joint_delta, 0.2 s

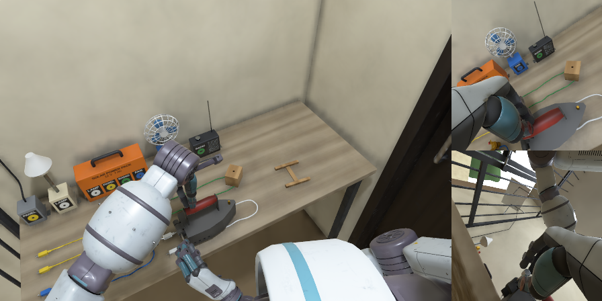R joints 46 -2 -110 78 -99 -75 89, 398 393 71, 92 38 2, -21 45 87, 16, tips 21 40 153, 34 76 154, 9 77 154. L joints 20 60 -13 128 43 -94 60, 502 372 166, -23 -10 -97, -89 -39 25, 0, tips 21 -48 153, 30 -63 155, 6 -58 151. Torso joints 543. Camera -23 262 927, 69 -1 -73, -8 -100 -6

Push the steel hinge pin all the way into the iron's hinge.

R498504499512498500490499t500500500i500500500m500500500 L485498496498490515500500t501493498i499507499m500497503 T498
